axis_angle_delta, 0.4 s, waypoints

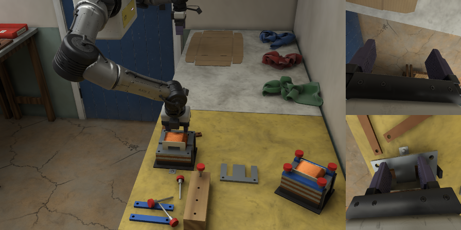R 340 -433 84, 1 27 -96, 100 -3 0, 50. L 262 364 179, 0 0 -100, 0 -100 0, 94. Base. Camera 488 -1437 793, -13 83 -54, 99 13 -4

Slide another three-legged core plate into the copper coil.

right position: 0.2 3.7 -0.2; rotation: -1.00 0.03 0.00 11.9
left position: 0.0 0.0 0.0
base: 0.0 0.0 0.0
